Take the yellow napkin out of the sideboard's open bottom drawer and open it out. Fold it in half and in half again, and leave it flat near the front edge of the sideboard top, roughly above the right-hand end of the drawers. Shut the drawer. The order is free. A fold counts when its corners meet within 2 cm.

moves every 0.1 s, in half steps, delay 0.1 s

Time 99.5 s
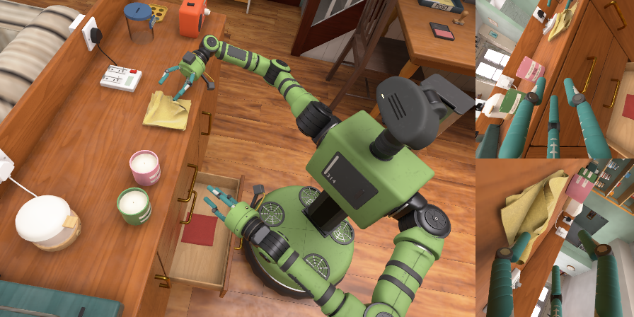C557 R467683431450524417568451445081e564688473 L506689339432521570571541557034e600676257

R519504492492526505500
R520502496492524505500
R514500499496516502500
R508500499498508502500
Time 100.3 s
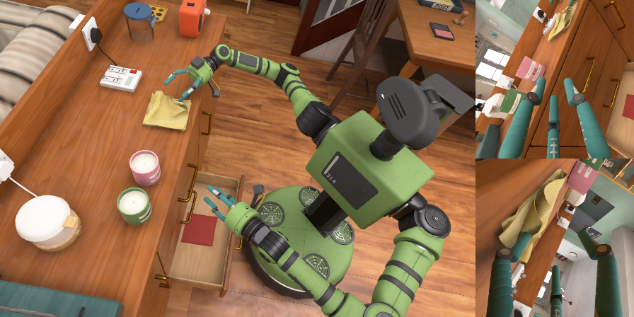C557 R471684429437519424561451437081e574692474 L506689339432521570571541557034e600676257

R495508494513500489500
R493510491522500482500
R493508489526500479500
R495506490520500484500
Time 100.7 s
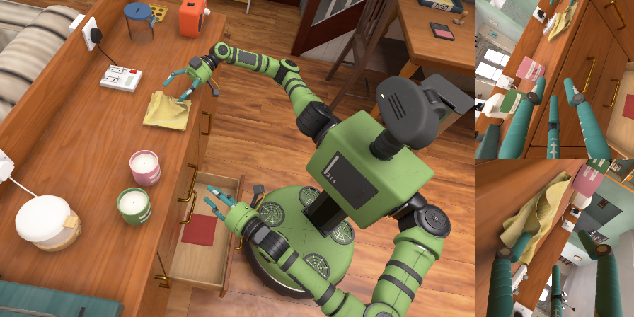C557 R470685428440534427556453432081e572686475 L506689339432521570571541557034e600676257

hold
hold
hold
R506498501494500505500
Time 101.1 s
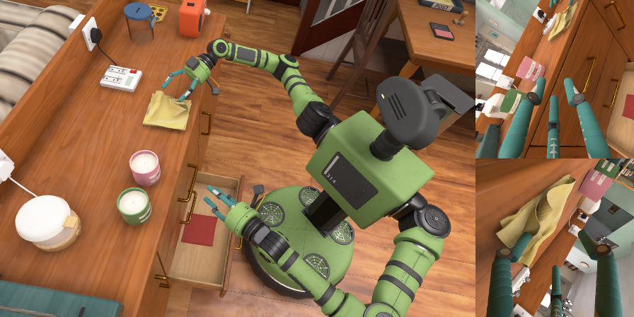C557 R470685428441537429555453430081e571683475 L506689339432521570571541557034e600676257

R512496503487500511500
R516496502481500514500
R516496502483500514500
R510498501489500509500
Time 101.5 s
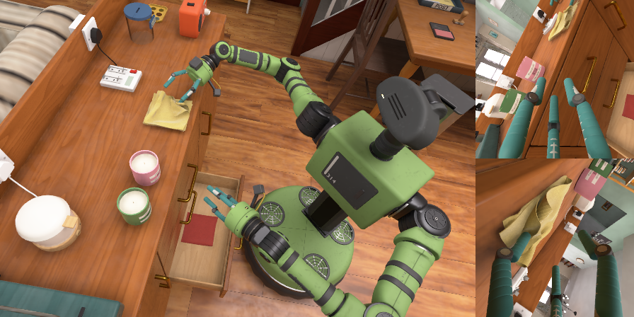C557 R472685428439528426558452434081e574688475 L506689340432521570571541557034e600676257

R506498499494500505500
hold
R500500500
hold
hold
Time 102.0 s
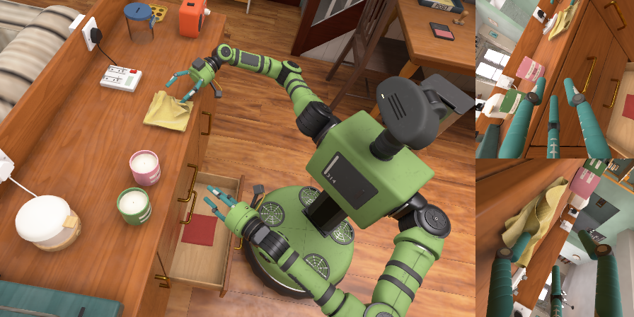C557 R472685428438524425559451435081e575689475 L506689339432521570571541557034e600676257

R500494502496504504500
R502490502493508507500
R506490499493512507500
R512494495494512503500
R515500490498512500500
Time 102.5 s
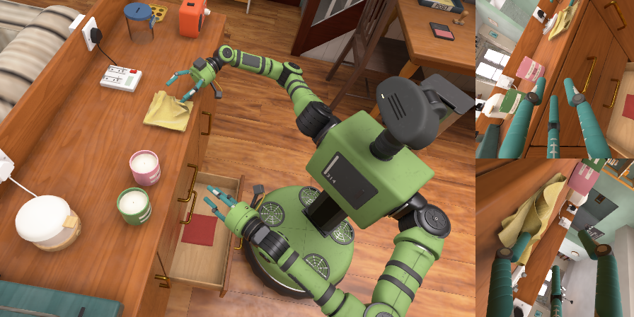C557 R473683428434520428557451434081e578691475 L506689339432521570571541557034e600676257

R515500488498510500500
R509500491500508500500
hold
hold
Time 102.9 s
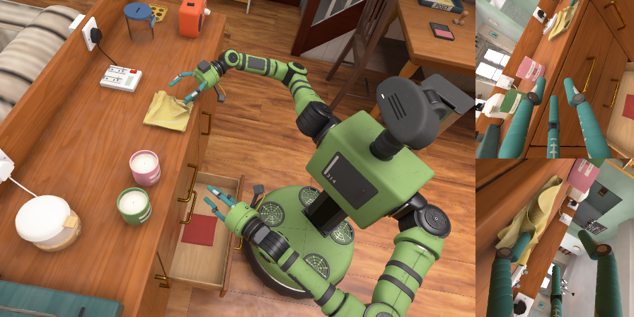C557 R475683426430520432553451431081e582690475 L506689339432521570571541557034e600676257

hold
hold
R502504502502500500490
R504508504504500498480
R507512505504500496500
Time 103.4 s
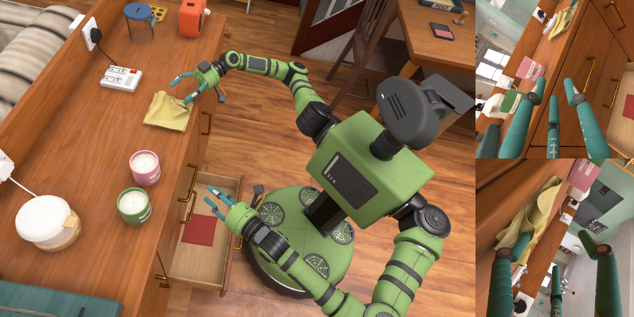C557 R475684426430520432553451431065e582690475 L506689339432521570571541557034e600676257

R507514505506500495486
R505514506506500495500
R504514504506500495489
R502514504506500495500
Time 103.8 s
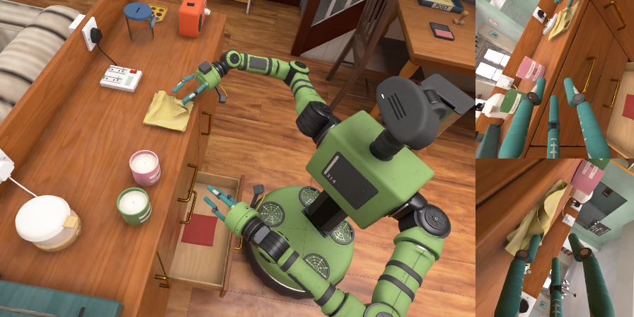C557 R476686427430524432552452430048e583689475 L506689339432521570571541557034e600676257

R502514504506500495489
R502514504506500495500
R502514502503500494489
R502514502503500494500
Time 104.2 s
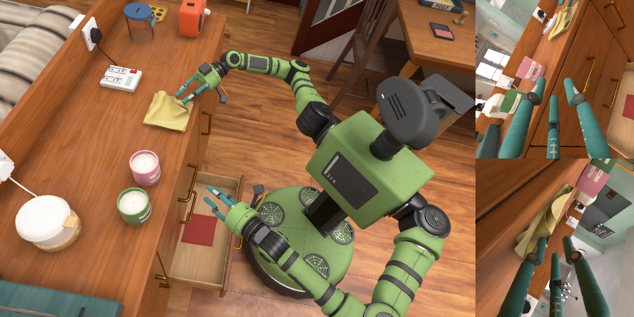C557 R476688428431528433551452428028e584687476 L506689339432521570571541557034e600676257

R502514502503500494500
hold
R502506500502500498479
R500504500502500500500
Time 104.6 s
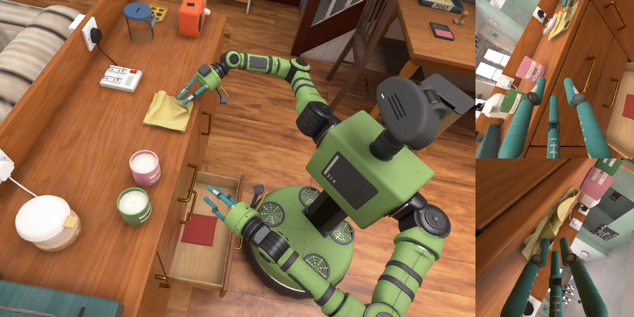C557 R477690428432531434549452427017e584686476 L506689339432521570571541557034e600676257

R500506498
hold
hold
hold
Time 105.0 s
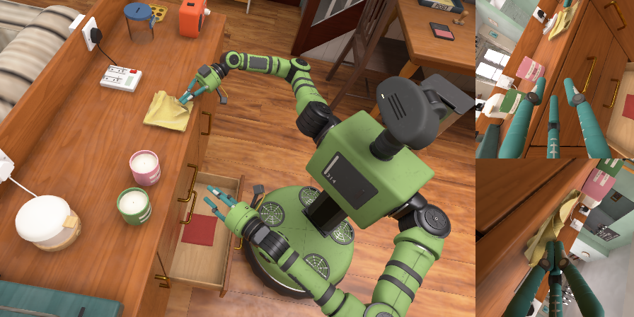C557 R477691428432531434549452427002e584686476 L506689339432521570571541557034e600676257

hold
R504500504505510493500
R509500505511518489500
R513500507516526482500
R515498506516528480500
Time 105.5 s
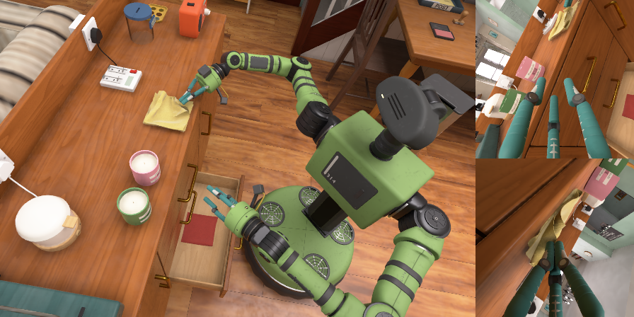C557 R478691429429538441541454421002e586680477 L506689340432521570571541557034e600676257

R515498506516528480500
R515498506514528480500
R515498506514528478500
R515498506514528478500
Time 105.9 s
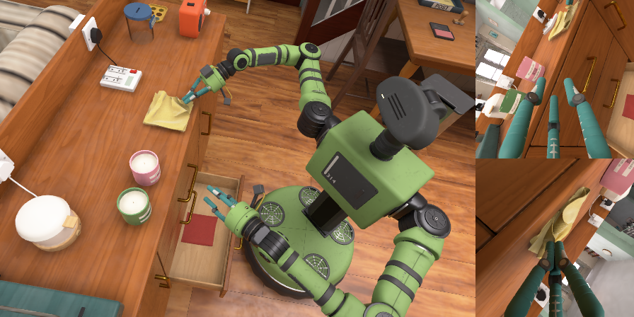C557 R480691430426550455524457413002e589663477 L506689340432521570571541557034e600676257

R515502506516528476500e493420487
R517506508517528474500
R517508510519526472500
R517508512519526472500
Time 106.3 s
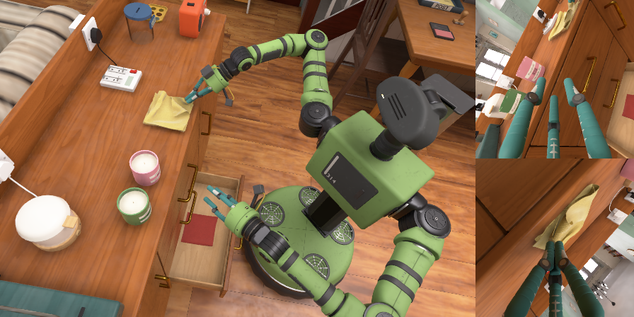C557 R483691431429565474502464407002e587651475 L506689339432521570571541557034e600676257

R517510510519524470500
R517510510515522470500
R513508507512516479500
hold
